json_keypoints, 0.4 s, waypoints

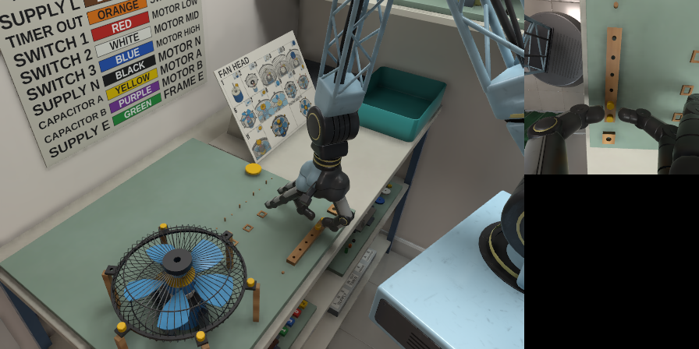R 467 34 54, 0 0 -100, 96 29 0, 20, tips 0 -23 158, 30 123 159, 0 20 160, -30 125 157. Base. Camera -1 584 763, 61 -49 -63, -61 -79 2
{"arm": {"points": [466.7, 33.6, 174.2, 447.8, 28.0, 54.2, 485.6, 39.5, 54.2], "thumb": [0.0, -22.7, 158.3], "index": [30.3, 122.9, 158.7], "middle": [0.0, 20.1, 159.8], "ring": [-30.3, 124.9, 156.9]}, "base": [0.0, 0.0, 0.000]}

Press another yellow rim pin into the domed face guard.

{"arm": {"points": [466.7, 33.3, 159.7, 448.0, 27.8, 39.7, 485.8, 39.3, 39.7], "thumb": [0.0, -22.4, 158.2], "index": [30.3, 125.4, 156.2], "ring": [-30.3, 124.2, 156.7]}, "base": [-0.1, 0.0, 0.000]}
